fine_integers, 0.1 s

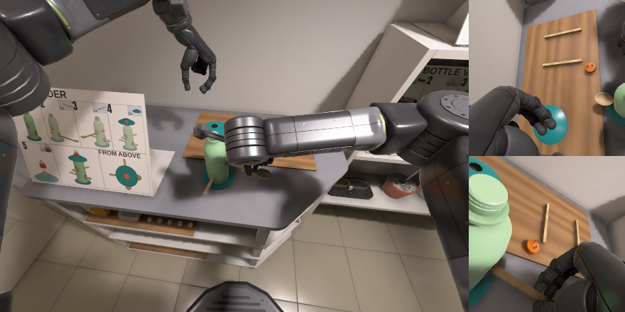R 453 -34 98, -4 1 -100, 92 -39 -4, 6, tips 15 36 125, 24 56 126, 7 57 125, -10 42 57, -22 41 53. L 610 124 259, -16 30 -94, -44 83 34, 28, tips 15 -25 125, 23 -68 125, 7 -69 126, -10 -40 66, -21 -39 60. Base. Camera 144 3 506, 66 2 -75, 3 -100 0
45264,-3407,9820,-25980,-17206,417,597,1546,3577,12505,2419,5637,12563,661,5712,12538,-991,4201,5737,-2168,4073,5258,60989,12358,25880,7258,-29233,-5114,2845,1489,-2494,12479,2329,-6807,12515,652,-6870,12556,-994,-4050,6583,-2118,-3865,5985,0,0,0

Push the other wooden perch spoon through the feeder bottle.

45831,-2061,9809,-25972,-17204,400,0,1697,4470,12267,2322,5208,12458,605,5367,12424,-1003,4131,5772,-2140,4074,5263,60992,12342,25866,7258,-29231,-5107,2844,1503,-2490,12480,2328,-6782,12517,650,-6882,12556,-1002,-4050,6529,-2087,-3870,5988,0,0,0
